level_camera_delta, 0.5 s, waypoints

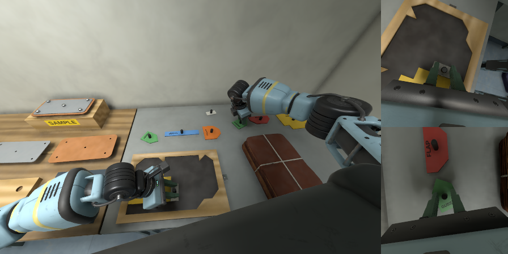R 281 513 513, 36 93 9, 25 -1 -97, 30. L -59 507 151, 56 82 14, 24 0 -97, 27. Base. Head -14 48. Camera 542, 0 74 67, 100 0 0

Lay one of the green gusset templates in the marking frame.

R502504500500500500470 L500500500500498500500 B500500500 E500500
